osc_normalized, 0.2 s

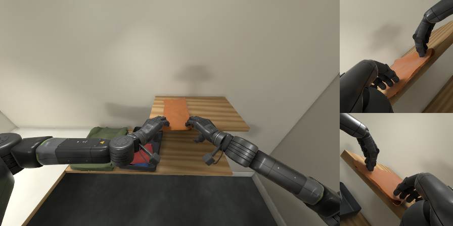R 462 -102 324, 54 31 -78, 68 39 62, 62, tips 15 8 124, 21 85 126, 4 86 125, -12 86 122, -27 88 109. L 464 31 323, 54 -31 -78, -68 40 -62, 62, tips 15 -8 125, 21 -85 125, 4 -85 126, -13 -86 121, -28 -88 109. Base. Head 0 35. Camera 79 -1 706, 81 0 -58, 0 -100 0

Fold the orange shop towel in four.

[-0.002, -0.002, -0.014, 0.013, -0.005, 0.000, -0.29, 0.000, 0.000, 0.000, 0.000, 0.000, 0.000, 0.000, 0.000, 0.000, 0.000, 0.000, 0.000, 0.000, 0.000, 0.000, 0.002, -0.003, -0.006, -0.006, -0.012, 0.002, -0.30, 0.000, 0.000, 0.000, 0.000, 0.000, 0.000, 0.000, 0.000, 0.000, 0.000, 0.000, 0.000, 0.000, 0.000, 0.000, 0.000, 0.000, 0.000, 0.000, 0.000]
